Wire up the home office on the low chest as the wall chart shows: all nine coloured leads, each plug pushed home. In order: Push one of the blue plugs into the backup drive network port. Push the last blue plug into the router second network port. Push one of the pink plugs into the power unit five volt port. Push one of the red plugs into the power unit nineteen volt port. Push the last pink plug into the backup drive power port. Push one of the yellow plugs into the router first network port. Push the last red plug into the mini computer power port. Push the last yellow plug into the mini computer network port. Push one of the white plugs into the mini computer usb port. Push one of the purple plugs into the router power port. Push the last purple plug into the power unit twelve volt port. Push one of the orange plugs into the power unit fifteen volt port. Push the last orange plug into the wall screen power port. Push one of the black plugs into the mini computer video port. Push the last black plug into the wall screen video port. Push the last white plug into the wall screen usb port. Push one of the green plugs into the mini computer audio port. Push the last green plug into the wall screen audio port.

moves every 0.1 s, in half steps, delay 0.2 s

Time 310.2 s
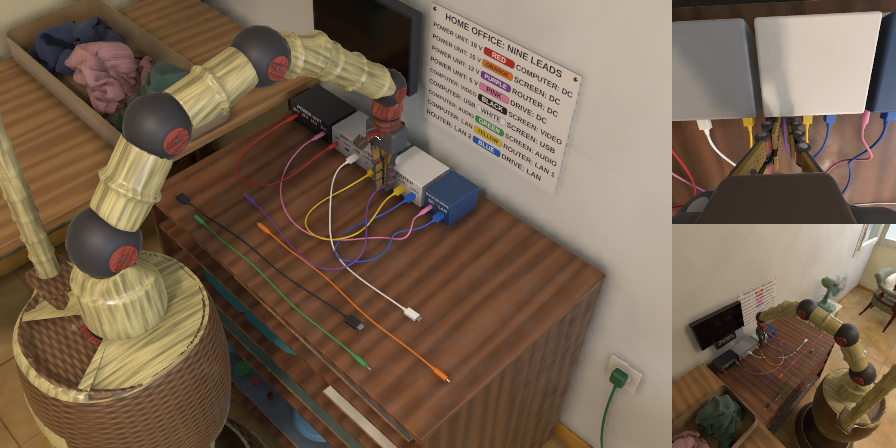C545 R523832615500600500568500426015e461703554

hold
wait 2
R500478496
R495460496500498500528
R481442494500490500500
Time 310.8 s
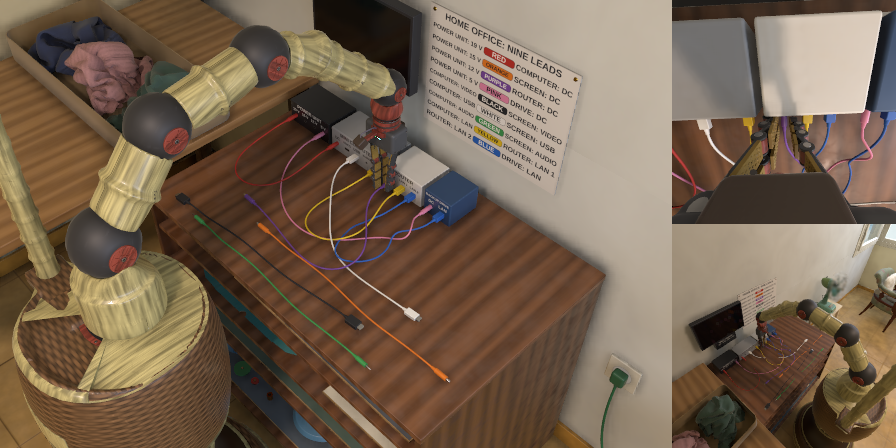C545 R523832615500600500568500426016e461702554

R458444491500480500500
R435460490500466500500
R415482491499454502500
R401498489499444502500
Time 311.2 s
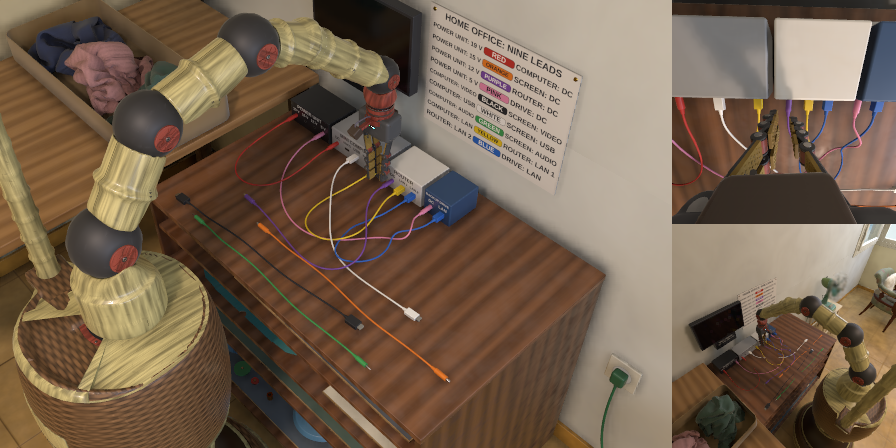C545 R515821614501600501577500436022e454692551

R395498491499440502500
R390498489499438502500
R390498489499438502500
R390498489501438503500
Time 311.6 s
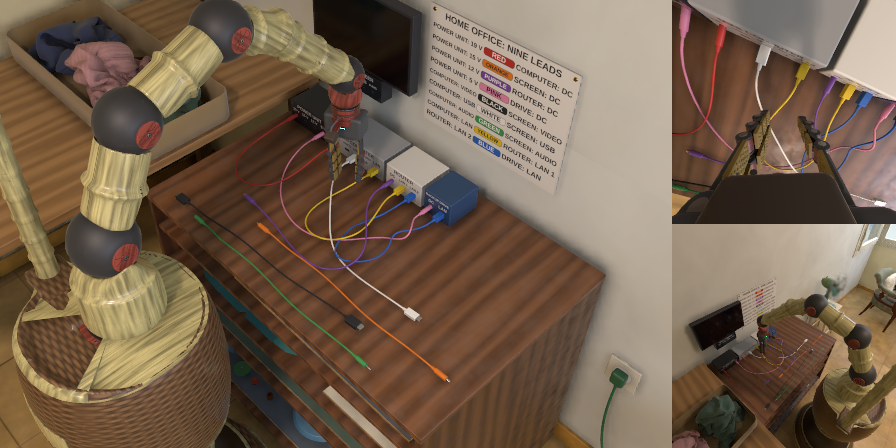C545 R494822612500600500596500472044e443684549

R390498489501438503500
R390498489499436502500
R390498489499438502500
R390500489499438502500
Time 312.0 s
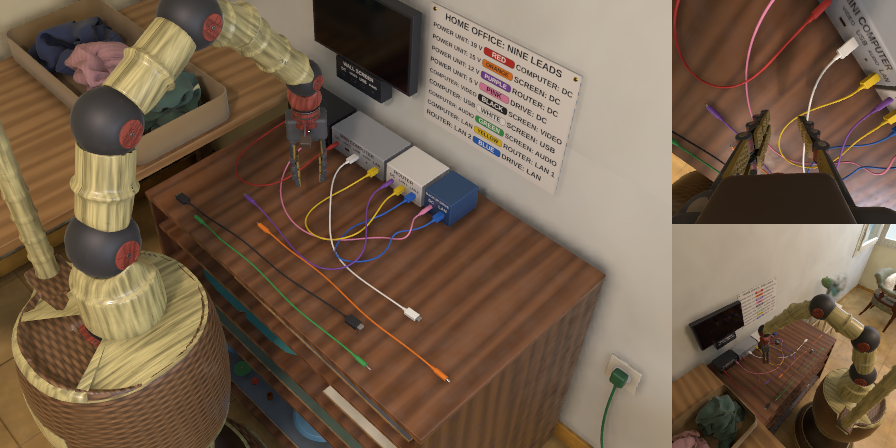C545 R472822610500600500599500516044e432678548

R392506488499442502500
R404522490501454503500
R420536490501470503500
R446540495501486503500
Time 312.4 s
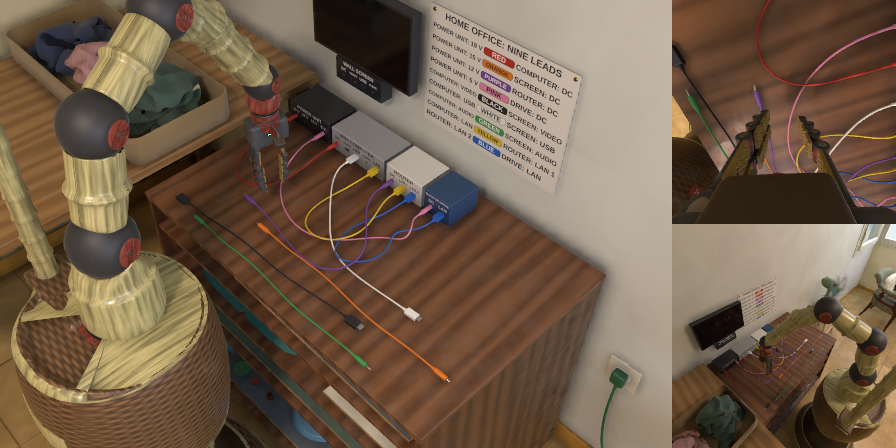C545 R448826609500600500583500556044e421675547

R467532495
R486516496500500500500
R495502496500500500500
hold
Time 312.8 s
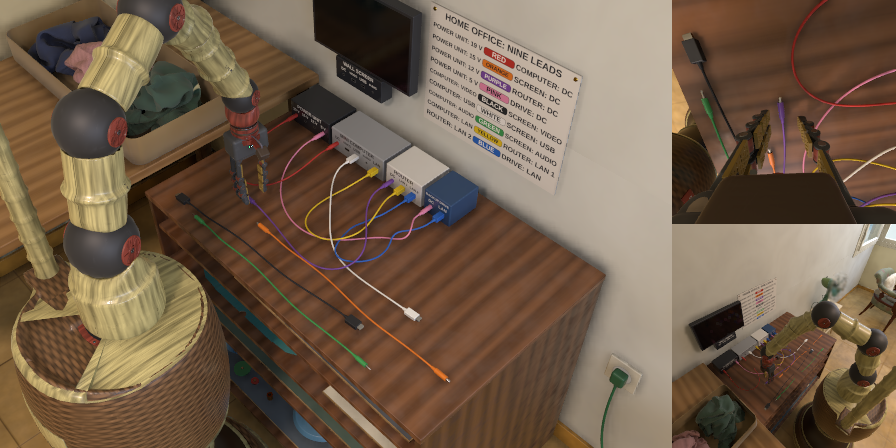C545 R442832608500600500581500559044e419678550

hold
hold
R498500499500496500477
R498506499500492500500
R496510498502492501500
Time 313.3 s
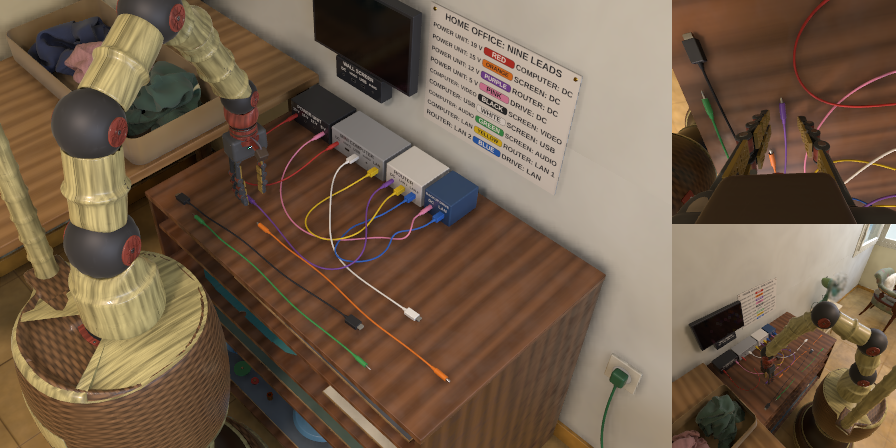C545 R442831608500600500581500559044e419678550

R496514498502494501500
R498516499500496500500
R499518497
R501516498
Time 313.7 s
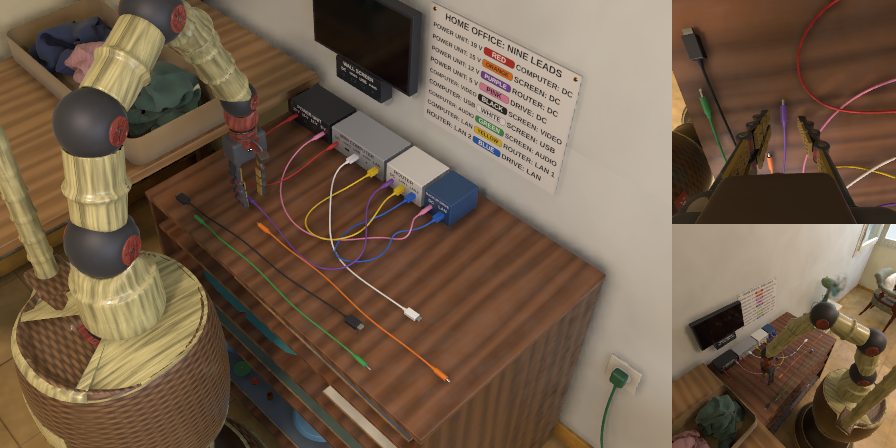C545 R441835608500600500577500563036e419680552

R499514497
R499508497
hold
R499500497500500500490
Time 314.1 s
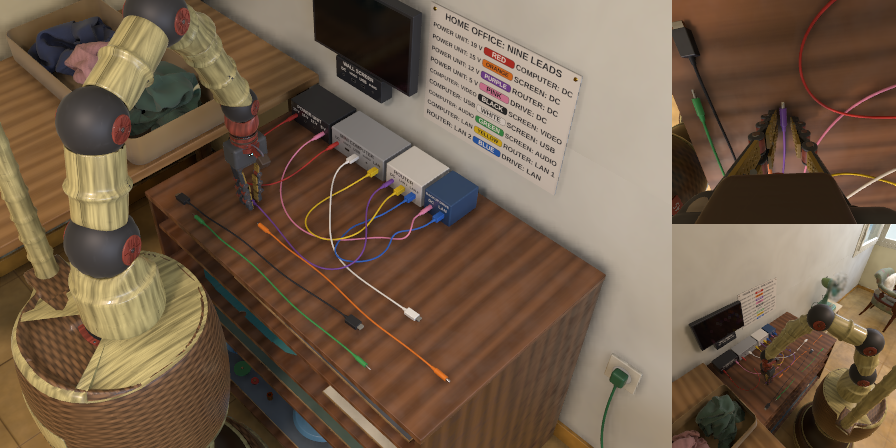C545 R441838608500600500577500564021e420682554

R499500497500500500490
R499500497500500500490
hold
hold
R500500496499500502491
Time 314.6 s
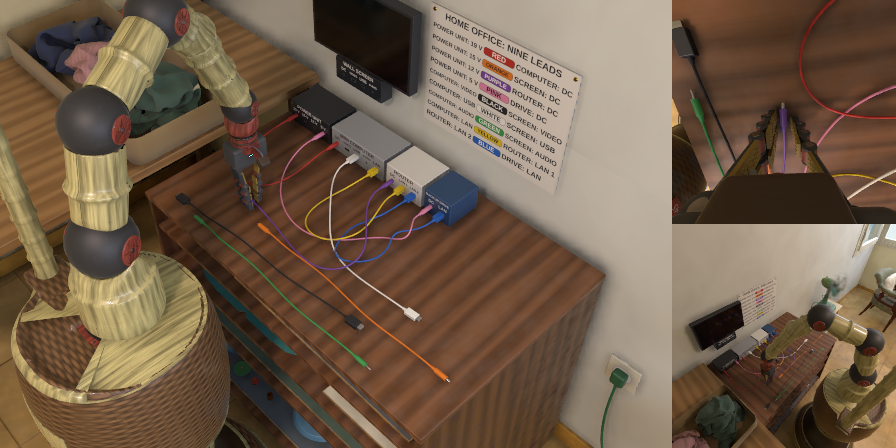C545 R441838609500600500577500563017e420682554

hold
hold
hold
hold
